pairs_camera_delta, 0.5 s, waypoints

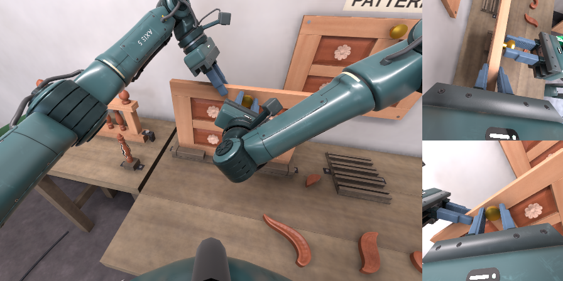R 92 -103 469, 24 -66 71, 90 42 8, 31. L 34 -140 495, 56 70 45, -23 65 -73, 20. Base. Head 0 42. Camera 501, 0 -74 -67

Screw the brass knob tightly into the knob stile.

R: position x=+1 y=+1 z=+1 rotation rx=+0.0 ry=+0.2 rz=-0.3 grip=+15 | L: position x=-1 y=+1 z=+1 rotation rx=-0.2 ry=+0.1 rz=+0.2 grip=-20 | base forward=+0 left=+0 turn_left=+0.0 | head pan=+0.0 tilt=-0.2
